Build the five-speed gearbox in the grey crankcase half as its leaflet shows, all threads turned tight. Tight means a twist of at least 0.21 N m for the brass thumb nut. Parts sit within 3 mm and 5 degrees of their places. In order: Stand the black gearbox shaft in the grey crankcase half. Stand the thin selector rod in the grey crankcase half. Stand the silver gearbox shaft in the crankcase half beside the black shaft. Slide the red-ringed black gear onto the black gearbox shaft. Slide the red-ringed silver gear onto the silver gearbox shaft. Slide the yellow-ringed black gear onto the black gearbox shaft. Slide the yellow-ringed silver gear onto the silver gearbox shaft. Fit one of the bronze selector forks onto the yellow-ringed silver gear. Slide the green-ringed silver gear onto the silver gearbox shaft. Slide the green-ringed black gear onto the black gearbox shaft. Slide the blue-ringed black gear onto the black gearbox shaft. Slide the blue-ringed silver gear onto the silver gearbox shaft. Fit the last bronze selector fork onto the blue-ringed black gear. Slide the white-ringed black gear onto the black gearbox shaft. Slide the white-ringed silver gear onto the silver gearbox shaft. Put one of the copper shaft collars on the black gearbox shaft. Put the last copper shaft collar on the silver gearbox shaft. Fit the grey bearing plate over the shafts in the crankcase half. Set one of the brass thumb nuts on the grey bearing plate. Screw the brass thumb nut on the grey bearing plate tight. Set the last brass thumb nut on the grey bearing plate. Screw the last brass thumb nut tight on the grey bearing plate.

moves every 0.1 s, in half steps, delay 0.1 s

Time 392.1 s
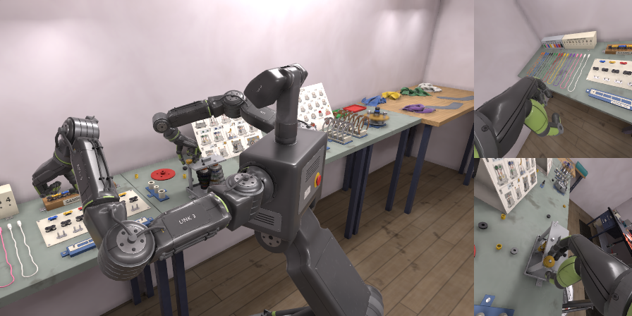C524 R446649577500600501587499549035t512523624i524573626m505573626r490542558l478541552e497585574 L385607440500598517600500499023t517480607i516427608m506456574r490460566l478461560e447599377

R504500506t501500500i500499500r500500503l501500502
R506498510t501500500i500498500r500500502l500500502
R506498510500484500500r500500502
R506498506500452500500t501500500r500500502
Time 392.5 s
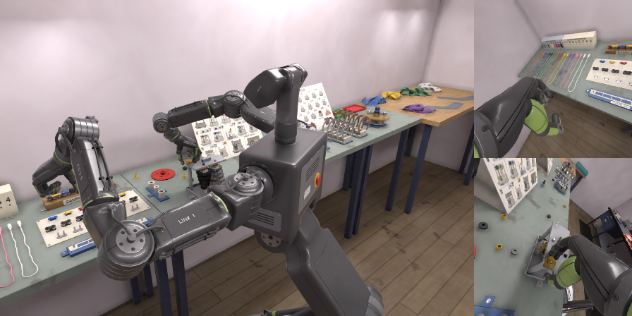C524 R446649578500600500587500549038t514521624i524574626m506573625r490541562l478540556e497585575 L385607441500599517600500499023t517480607i516427608m506456574r490460566l478461560e447599377

R504498502500442500500t501505500i500494500m500495500r500499503l501499502
R504496500500466502500l501499502
R502498500t500505500i500494500m500495500r500500502
Rt500504500i500494500m500495500
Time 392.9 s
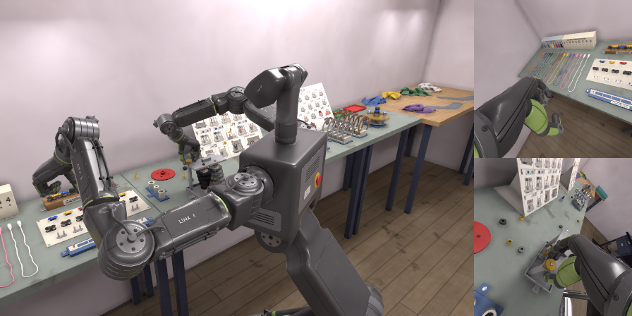C524 R446649579500600500568500573030t515524624i524569626m506570625r490540565l479539559e501582578 L385607441500599517600500499023t517480607i516427608m506456574r490460566l478461560e447599377

Rt500504500i500494500m500495500
Rt500504500i500494500m500495500
Rt500501500i500498500m500499500
Rt501513496i498492497m500494497r500500499l500500499
